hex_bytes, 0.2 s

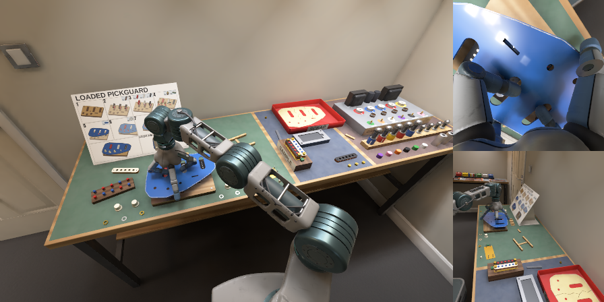R -204 613 501, 0 100 0, -97 0 -25, 41, tips 0 -30 128, 118 0 143, 0 30 128, -101 0 154. Base. Head -3 44. Camera 650, 0 69 72, 100 0 0

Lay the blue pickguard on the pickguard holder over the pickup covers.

80980483A7F280A80AD66800800800800800800800800800800800800800800800800800
